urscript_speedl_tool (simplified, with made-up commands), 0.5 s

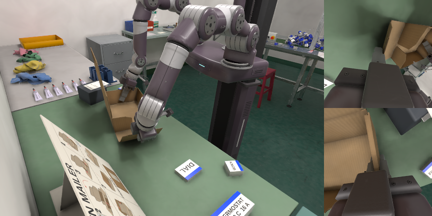R -204 512 961, -44 88 -18, -38 0 93, 13. L -67 486 602, -19 86 46, -33 -50 80, 0. Base. Camera 545, 1 51 86, 100 -2 0

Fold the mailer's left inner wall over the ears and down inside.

right: speedl(in_tool([0.000, -0.001, -0.001, 0.00, -0.01, 0.00]), a=5)
right: rq_move(233)
left: speedl(in_tool([-0.005, 0.027, 0.042, -0.31, 0.32, -0.03]), a=5)
left: rq_move(255)
set_base([0.000, 0.000, 0.000])
